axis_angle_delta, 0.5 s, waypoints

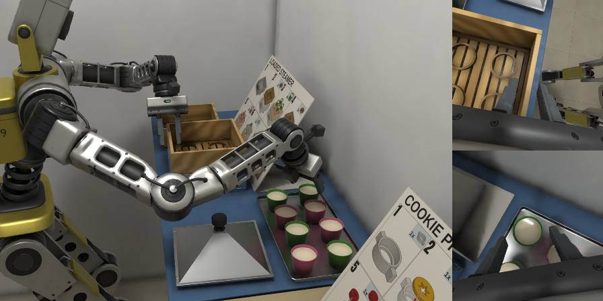R 628 -320 73, 47 25 -85, 46 -89 0, 71. L 350 -51 127, -10 -48 -87, -98 22 0, 34. Base. Camera 41 -1217 703, 34 83 -45, 93 -38 0

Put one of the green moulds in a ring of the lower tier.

right position: 1.8 0.9 -3.5; rotation: -1.00 -0.03 0.02 0.5; gripper: 5.3
left position: 0.3 2.8 3.9; rotation: 0.00 0.03 1.00 11.8
base: 0.0 0.0 0.0
